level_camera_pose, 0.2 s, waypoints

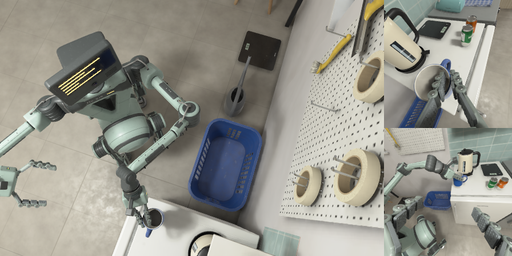R -482 999 65, 82 57 -7, -30 32 -90, 116. L -188 1185 -60, 18 72 -67, -97 0 -26, 12. Camera 2181, 0 97 26, 100 0 0
R380750266582557493470532410116 L453796235518572433403500474012

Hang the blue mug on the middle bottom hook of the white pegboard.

R379750266 L455795237518571432403500474000
